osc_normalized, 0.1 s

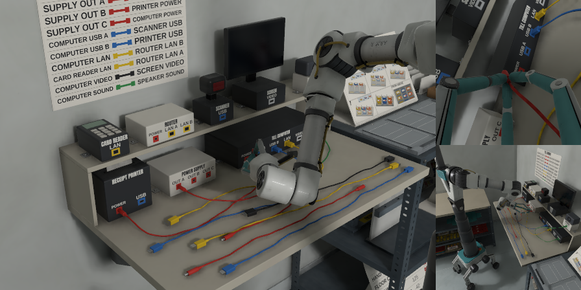R 525 -440 950, 44 -87 -22, -10 19 -98, 3, tips 0 -9 199, 8 3 201, -7 2 200. Base. Camera 107 860 1621, 35 -84 -42, -93 -38 -1

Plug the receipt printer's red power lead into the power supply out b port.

[0.032, 0.070, -0.002, -0.002, -0.001, 0.122, 1.00, 0.000, 0.000, 0.000, 0.000, 0.000, 0.000, 0.000, 0.000, 0.000, 0.000, 0.000, 0.000]
